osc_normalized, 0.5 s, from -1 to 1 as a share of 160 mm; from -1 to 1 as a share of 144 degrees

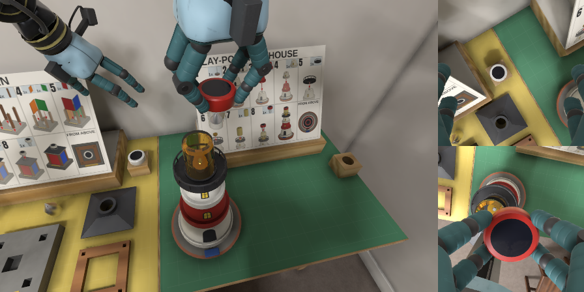R 367 -3 1183, 17 6 -98, 37 -93 1, 33, tips 19 -24 130, 19 25 131, -19 25 131, -19 -25 130. L 531 228 1083, 40 -15 -91, -36 -93 0, 112, tips 18 64 131, 19 -64 131, -19 -64 131, -19 64 131. Base. Camera 132 0 1331, 67 -2 -74, -3 -100 0

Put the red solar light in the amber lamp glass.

[-0.044, 0.105, -0.067, 0.000, -0.002, 0.004, 0.67, -0.001, -0.054, 0.030, 0.006, 0.068, 0.050, 0.006, 0.068, 0.050, 0.006, -0.061, 0.050, 0.000, 0.000, 0.000, 0.000, 0.000, 0.000, -1.00, 0.000, 0.000, 0.000, 0.000, 0.000, 0.000, 0.000, 0.000, 0.000, 0.000, 0.000, 0.000, 0.000, 0.000, 0.000]
